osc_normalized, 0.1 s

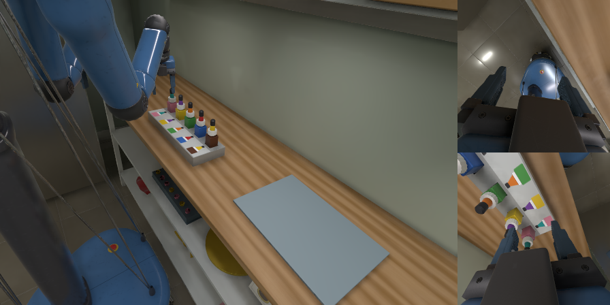R 401 148 185, 9 10 -99, -93 36 -5, 60. L 227 449 116, 3 4 -100, 66 -75 -1, 94. Base. Camera 9 -704 555, 55 61 -57, 78 -61 10

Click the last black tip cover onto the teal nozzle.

done
